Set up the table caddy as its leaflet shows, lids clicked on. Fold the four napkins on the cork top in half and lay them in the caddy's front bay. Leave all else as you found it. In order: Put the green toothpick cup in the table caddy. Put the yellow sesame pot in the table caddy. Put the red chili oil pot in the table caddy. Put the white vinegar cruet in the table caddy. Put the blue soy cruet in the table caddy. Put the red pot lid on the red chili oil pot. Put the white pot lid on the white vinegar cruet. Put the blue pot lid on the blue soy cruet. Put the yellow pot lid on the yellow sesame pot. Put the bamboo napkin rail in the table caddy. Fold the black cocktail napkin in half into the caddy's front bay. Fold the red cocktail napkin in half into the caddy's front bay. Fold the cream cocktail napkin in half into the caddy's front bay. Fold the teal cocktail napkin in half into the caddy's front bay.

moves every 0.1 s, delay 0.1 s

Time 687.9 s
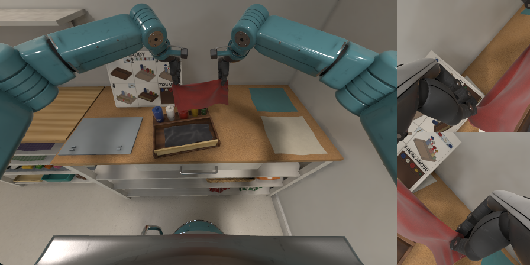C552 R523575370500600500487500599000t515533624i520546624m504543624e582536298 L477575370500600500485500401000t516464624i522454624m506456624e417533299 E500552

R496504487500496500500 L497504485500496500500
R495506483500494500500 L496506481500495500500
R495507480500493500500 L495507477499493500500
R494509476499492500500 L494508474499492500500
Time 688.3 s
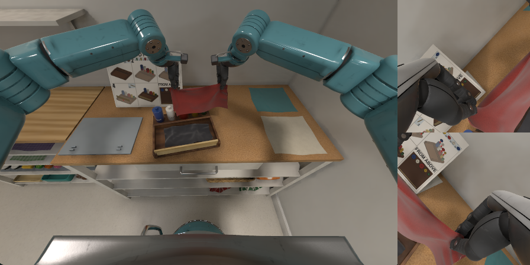C552 R522577364500600501481499598000t515533624i520546624m504543624e586537297 L476576364501600501491501400000t516463624i522454624m506456624e412534298 E500552

R493509474499492500500 L494508472500492500500
R492509474499491500500 L493509471500492501500
R493509474500491500500 L493509471499492501500e490499495
R493510474500492501500 L494509471499492500500e490499495
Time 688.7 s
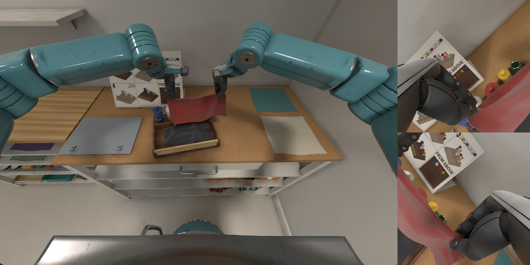C552 R519580354500600500469500595000t515533624i520546624m504543624e590540295 L473580353500600501503501400000t516463624i522454624m506456624e407535296 E500552

R493509474499494501500 L494508471499493500500e490500495
R493510474499497500500 L493509471499495500500
R493510475e502501499 L492510472
R492510475 L493510472
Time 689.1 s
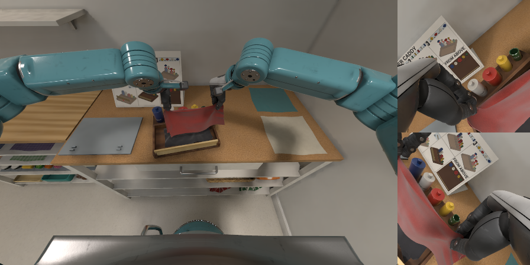C552 R515585341500600500461500592000t515533624i520546624m504543624e594543293 L470584339501600500513500401000t516463624i522454624m506456624e401536293 E500552

R492509475 L493510472
R493511474 L493510472
R493511475 L493510472
R492513476 L493512473
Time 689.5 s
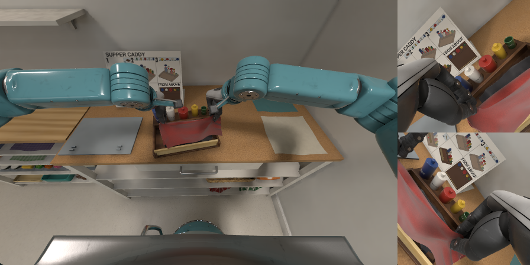C552 R513589332500600500461500592000t515533624i520546624m504543624e594544293 L467588328501600500513500401000t516463624i522454624m506456624e397538290 E500552

R491516478 L493515474e492505494
R492520482 L492519477
R492523487 L492522482
R493525493 L492526488
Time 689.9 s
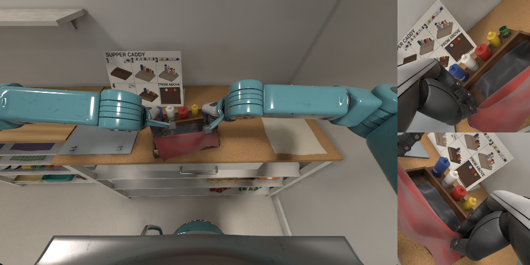C552 R509595323500600500461500592000t515533624i520546624m504543624e592549294 L464594317501600500513500401000t516463624i522454624m506456624e393541288 E500552

R493527499e493512501 L493528495
R495526506 L494528504
R497524513 L496526512
R498521518 L498523519
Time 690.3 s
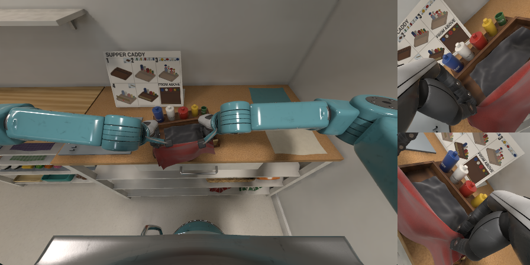C552 R506606322500600500461500592000t515533624i520546624m504543624e590554294 L461606315500600500513500401000t516463624i522454624m506456624e391548285 E500552

R499518521 L499520523e504505502
R500516523502500501500 L499517526502500500500
R500513524503500501500 L499514526504500501500
R500510523503500501500 L499511525504500501500
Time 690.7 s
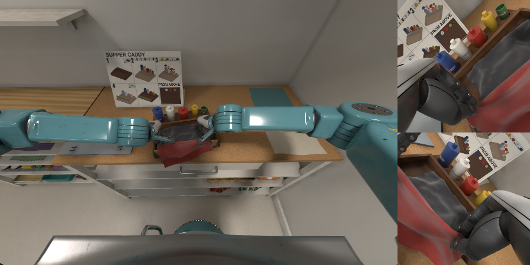C552 R506615332500600501461499592000t515533624i520546624m504543624e587559294 L460615326500600501513501401000t516463624i522454624m506456624e393552286 E500552

R500508521503500502500 L499508523503500500500
R501506517503500502500 L500506519503500500500
R501505514 L500504515
R500503510502500500500 L500503511502500500500
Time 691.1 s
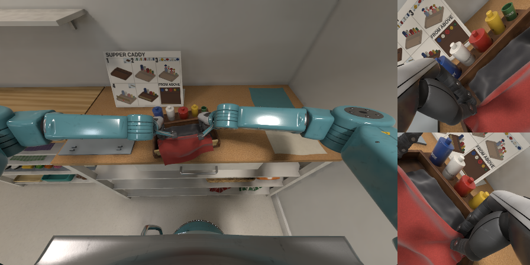C552 R506618340498600504461495592000t515533624i520546624m504543624e586561294 L460619334499600505513505401000t516463624i522454624m506456624e395553287 E500552

R500502506 L500502507
R500501503 L500501503
hold
R500500500500500501500
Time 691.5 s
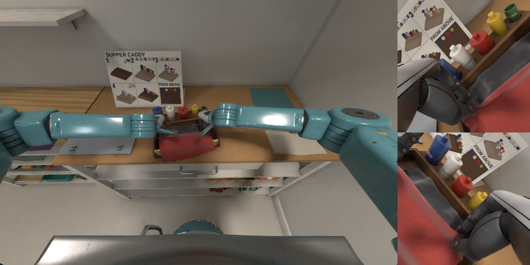C552 R506619343498600506461494592000t515533624i520546624m504543624e585561294 L460620337499600506513506401000t516463624i522454624m506456624e396554288 E500552

hold
hold
R500500502 L499500502501500500500
R500501504 L499501504502500500500
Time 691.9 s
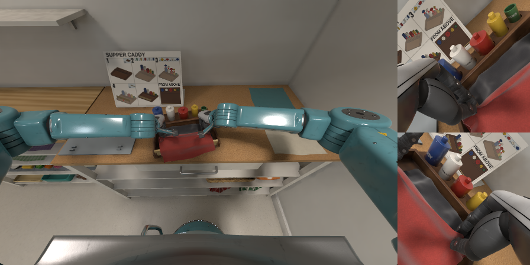C552 R506620343497600506461493592000t515533624i520546624m504543624e586561294 L460620337499600506513506401000t516463624i522454624m506456624e396554288 E500552

R499501506501500500500e498497502 L499501506502500500500e502498502
R499501508 L499501508503500501500
R499502511501500500500 L499501511504500501500
R499503513501500501500 L499503513504500500500
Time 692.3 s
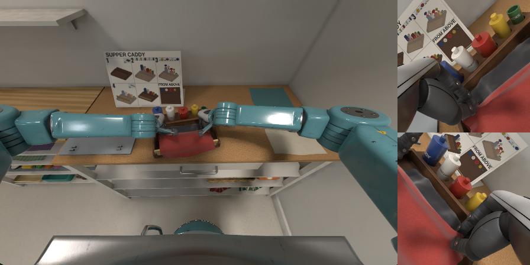C552 R506620345497600507461492592000t515533624i520546624m504543624e585561294 L459620340499600510513510401000t516463624i522454624m506456624e396554288 E500552

R498503515501500501500 L499503515505500500500
R498503516502500500500 L499502516506500501500
R498504516502500500500 L499503517506500501500
R498504516502500501500 L498504517506500501500m499504498
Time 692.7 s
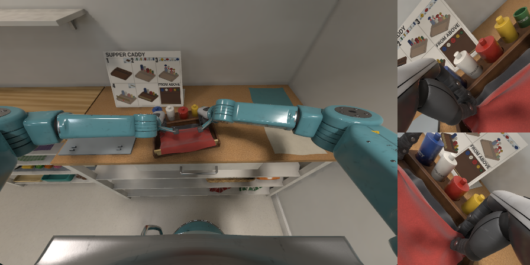C552 R505621352497600509461491592000t515533624i520546624m504543624e582561295 L459621347498599517513517402000t516463624i522454624m506457624e397555288 E500552

R498505516 L498505516506500501500
R498505516502500501500 L499505516506500501500e505503503
R498506516502500501500 L498506516506500501500e506503503
R498507515502500501500 L498506515506500500500
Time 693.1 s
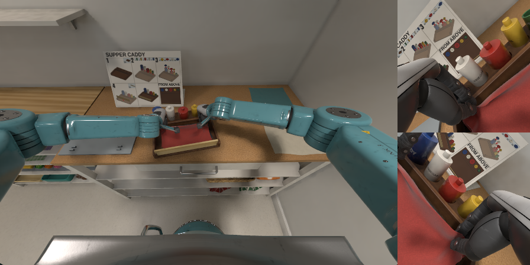C552 R504623359495599511461488591000t515533624i520546624m504543624e578562296 L458623354496597525512525404000t516463624i522454624m505457624e400557289 E500552

R499508511 L499509510
R499510507 L500512505502500500500
R500510503 L500511503
R500509501 L499509501
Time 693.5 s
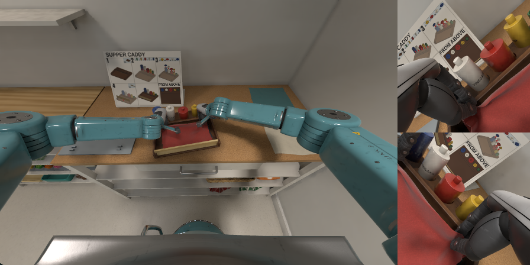C552 R503627364495599512461487591000t515533624i520546624m504543624e574565296 L458627359496595531512531406000t516463624i522454624m505457624e402561290 E500552

R500506500501500500500 L500507500
R500504500 L500504500
L500502500
hold
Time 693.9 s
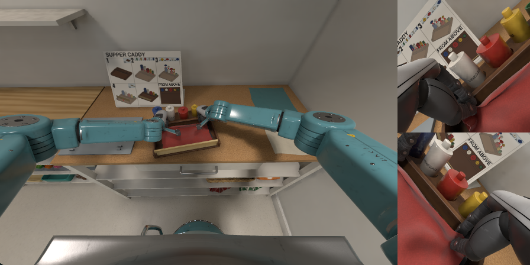C552 R504629364495599513461486591000t515533624i520546624m504543624e574566295 L458629359496595531512531406000t516463624i522454624m505457624e403562290 E500552

hold
hold
Rt502517494i500490495m501499498 L500499499t501483493i497510495m500502498
R500500499t501509498i501504501m500508501 L501499497t500492497i499499499m499493500
Rt501499500i502514502m500516502 L501499496t499503500i499486502m500487501
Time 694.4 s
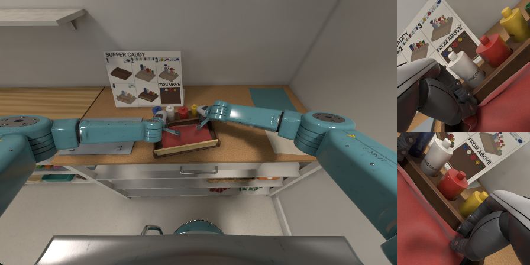C552 R504630364495599513461486591000t514533624i518546624m504544624e574566295 L458629359496595531512531406000t516461623i523457623m504456624e403562289 E500552

R500500499t501495500i502518501m500520502 L501499495t499509502i499485502m500484502
R500500499t500492501i502519501 L501499496t499511502i500487501m500484502
Rt500495501i501509500 Lt500506501i499492500m500491501
L500500499m500497500
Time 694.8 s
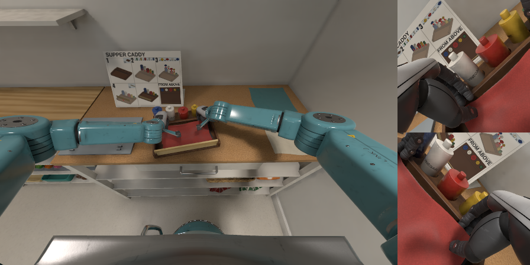C552 R503630363495599513461486591021t515529624i521565626m504564625e574566295 L458629357496595531512531406015t515469625i522440625m504438625e402562289 E500552

hold
hold
hold
R500498501499500500500 L500499500
R500496503 L500496500499500500500
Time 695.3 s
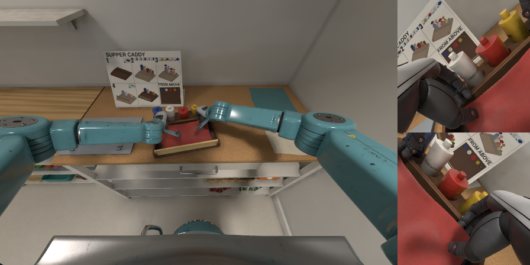C552 R504630363495599513461486591023t515528624i521566625m504565626e574566295 L458629357496595531512531406018t515470624i521437625m504437625e402562289 E500552

R499494505e497491504 L500493499498500500500
R499492505499500499500e496489505 L500491499498500500500
R499489504497500499500e496490504 L500490499498500500500
R499487503497500499500 L500489499497500499500
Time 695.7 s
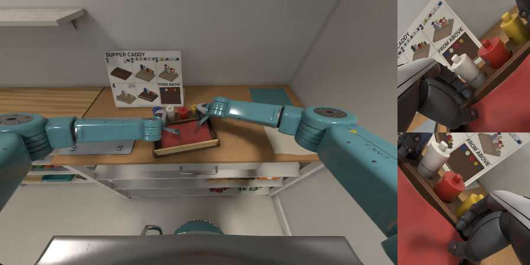C552 R503626365495599510461489591023t515528624i521566625m504565626e573562297 L458625356496596528512528405018t515470624i521437625m504437625e401560289 E500552

R499487502497500499500 L500489499497500499500
R500490501497500498500 L500491500497501500500e499490502
R500493501 L500494500
R500496501 L500496500499500500500
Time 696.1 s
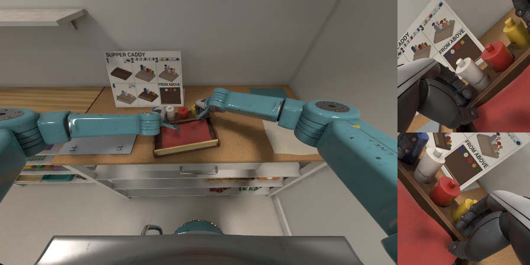C552 R503622366497600507461493592023t515528624i521566625m504565626e572560298 L458622356497597525512525404018t515470624i521437625m504437625e400557290 E500552

R500498500
hold
hold
R502499497499500500500 L500499496498500500500
R503498492498500499500 L500498491496500499500
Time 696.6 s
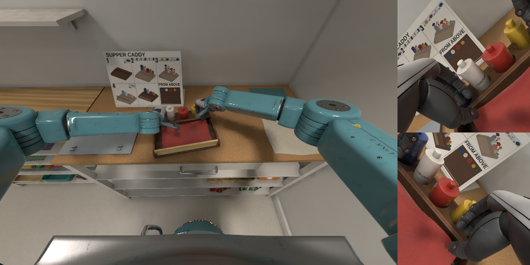C552 R503621366497600506461493592023t515528624i521566625m504565626e572559298 L458621356497597524512524404018t515470624i521437625m504437625e400556290 E500552

R505496486497500499500 L500496486493500499500
R507496481497500498500 L500496481491500499500
R509495477496500498500 L500495477489500499500
R509495474495500498500 L500494475488500498500e493489498
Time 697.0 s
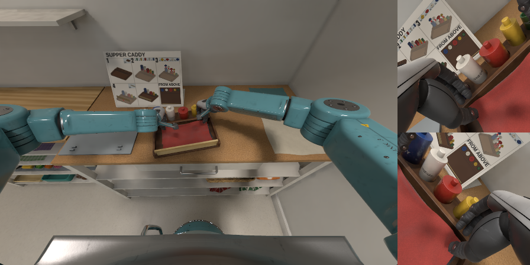C552 R505620360499600503461497592023t515528624i521566625m504565626e576558298 L458620350498599515512515402018t515470624i521437625m504437625e398555289 E500552

R508495476495500498500 L500494477488500498500
R507496480496500498500e511493499 L500496481490500499500
R505497486497499499500e508493499 L500498487493500500500
R504498492 L500498492495500500500
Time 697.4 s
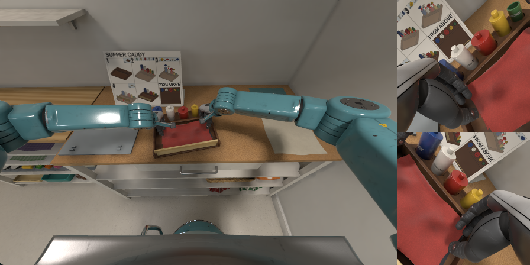C552 R509617349502600497461504592023t515528624i521566625m504565626e583555296 L458618339500600498513498401018t515470624i521437625m504437625e395550288 E500552

R501499496499500500500 L500498496
hold
hold
hold
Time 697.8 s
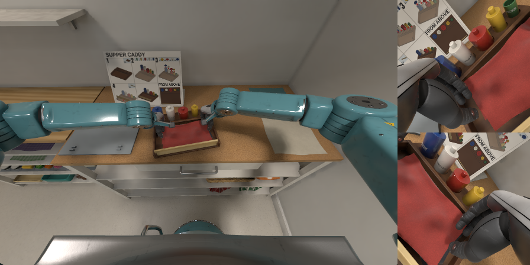C552 R510617348502600496460505592023t515528624i521566625m504565626e584555296 L458617337500600495512495401018t515470624i521437625m504437625e395550288 E500552

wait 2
R503500503t500498500i500502500m500502500 L504500502t500502500i500497500m500497500
R507500506t500492500i500508500m500508500 L510500504500499500500t500508500i500492500m500492500
R513500511t500487500i500512500m500513500 L516500507501498500500t500513500i500487500m500487500
R517500515 L521499509501497500500t500513500i500488500m500488500
